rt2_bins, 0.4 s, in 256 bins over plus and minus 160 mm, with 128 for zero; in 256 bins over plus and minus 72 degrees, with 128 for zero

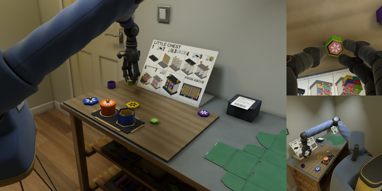R 671 239 94, 0 1 -100, -18 98 1, 23, tips 0 -24 176, 15 23 178, -15 19 177. Base. Camera 300 -876 545, 33 84 -42, 93 -36 2

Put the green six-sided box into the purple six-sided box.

0 91 183 130 128 128 132 219 128 127 128 128 130 128 128 129 128 128 128 128
